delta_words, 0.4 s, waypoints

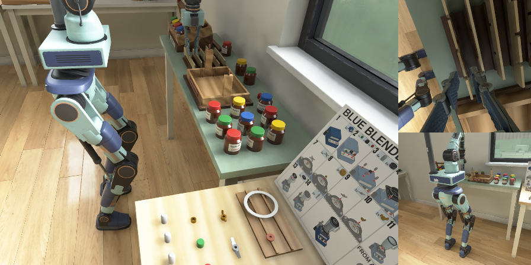R -13 504 1320, 1 100 0, 97 -1 25, 25. Base. Camera 1395, 3 60 80, 100 -4 0

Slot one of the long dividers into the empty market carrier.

R left 2 down 48 away 1 tipaway 0
